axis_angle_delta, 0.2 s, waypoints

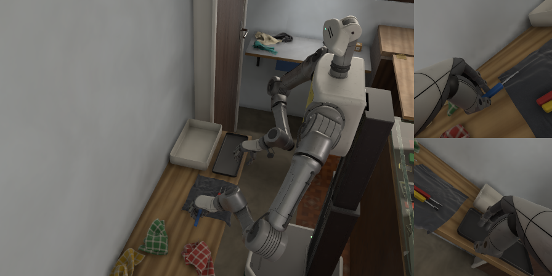R 368 -74 82, 17 0 -99, 99 0 17, 34, tips 15 26 134, 25 76 135, 7 76 135, -11 76 131. L 483 279 66, 23 1 -97, -97 4 -23, 9, tips 16 -38 134, 25 -64 136, 6 -63 135, -12 -60 132. Base. Camera 178 1222 1371, 21 -72 -66, -96 -29 1

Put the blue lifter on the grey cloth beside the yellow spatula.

right position: 0.0 0.0 0.0; gripper: 3.4; thumb: 0.0 0.0 0.0; index: 0.0 0.0 0.0; middle: 0.0 0.0 0.0
left position: -2.1 -3.4 0.1; rotation: 0.02 -1.00 0.00 3.9; gripper: 0.0; thumb: 0.0 -1.5 -0.4; index: -0.2 0.9 -0.3; middle: 0.0 0.3 -0.2; ring: 0.0 0.4 -0.2
base: 0.0 0.0 0.0
